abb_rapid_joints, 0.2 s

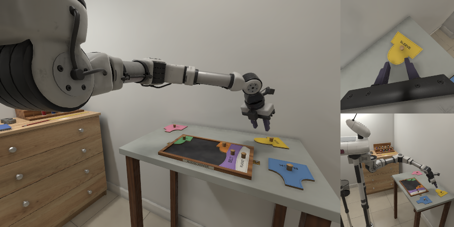R joints -23 95 99 82 108 58 -48, 917 -219 82, 51 -18 -84, -33 -95 0, 40. Torso joints 662. Base. Camera 168 -293 282, 77 60 -21, 61 -79 -1
MoveAbsJ [-22.6,94.7,99.0,81.7,108.0,57.6,-48.0], vmax, fine, tool0;
g_MoveTo 39.7;
Set_torso [662.1];
Set_base [0.0,0.0,0.0];

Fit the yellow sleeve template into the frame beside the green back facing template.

MoveAbsJ [-18.7,92.3,97.5,72.3,102.7,54.1,-32.1], vmax, fine, tool0;
Set_base [-0.1,0.0,0.0];
